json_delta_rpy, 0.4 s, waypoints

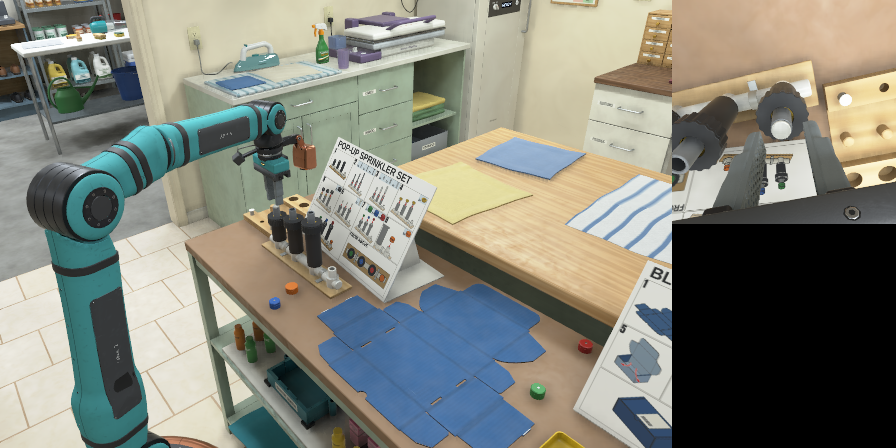R 681 18 162, 0 0 -100, 38 92 0, 33. Base. Camera -327 -784 793, 74 45 -49, 50 -87 -4

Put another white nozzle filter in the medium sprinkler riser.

{"arm": {"position": {"x": 43.6, "y": 77.5, "z": 11.1}, "rotation": {"roll": 0.1, "pitch": -0.2, "yaw": 0.0}}, "base": {"forward": -0.1, "left": -0.3, "turn_left": 0.0}}
